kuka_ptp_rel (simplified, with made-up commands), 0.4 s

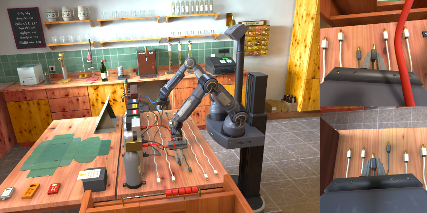R joints 9 34 -6 99 -71 49 120, 492 -445 96, 12 -56 -82, -99 -13 -6, 15. L joints 0 42 -12 99 -68 53 122, 484 399 59, 2 59 -81, 99 -14 -8, 15. Torso joints 497. Base. Camera 687 1578 823, -9 -94 -33, -99 11 -5

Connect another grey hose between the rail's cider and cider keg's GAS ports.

R: PTP_REL {A1 -5.59, A2 -10.95, A3 4.66, A4 4.39, A5 2.78, A6 1.18, A7 -7.66}
R: GRIP(0.2)
L: PTP_REL {A1 -6.43, A2 -1.24, A3 3.29, A4 1.73, A5 1.06, A6 6.94, A7 -10.31}
L: GRIP(0.2)
